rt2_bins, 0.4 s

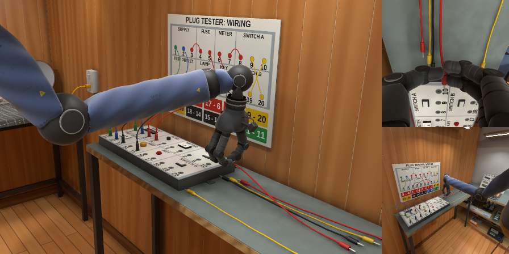R 898 -224 79, -7 8 -99, -98 -17 5, 1, tips 0 -14 159, 15 5 159, -15 13 160. Base. Camera 244 -1148 546, 47 83 -30, 87 -49 1

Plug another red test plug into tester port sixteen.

0 110 147 148 79 114 205 255 128 128 128 128 127 128 128 127 128 128 128 128
